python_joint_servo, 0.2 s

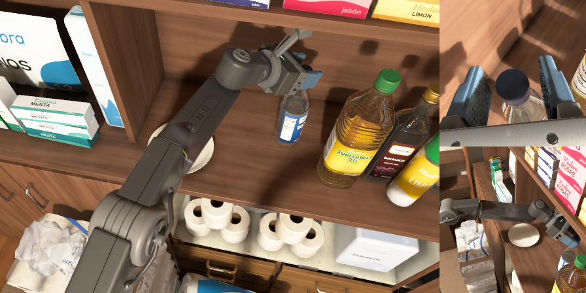R joints 10 62 42 -71 40 -95, 715 -261 235, 57 -72 -39, -79 -62 0, 50. Camera 161 -189 705, 57 11 -82, 20 -98 1
arm.servo_j([0.182, 1.085, 0.738, -1.241, 0.700, -1.655])
arm.gripper.move(0.050)

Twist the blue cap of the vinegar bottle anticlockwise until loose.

arm.servo_j([0.183, 1.103, 0.704, -1.226, 0.704, -1.677])
